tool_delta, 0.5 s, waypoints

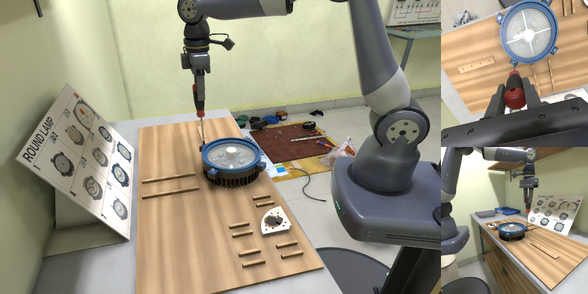R -66 301 782, 0 100 -1, 22 0 -98, 31. Camera 545, -1 52 85, 100 2 0

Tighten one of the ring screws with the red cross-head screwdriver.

R501497502500500630490
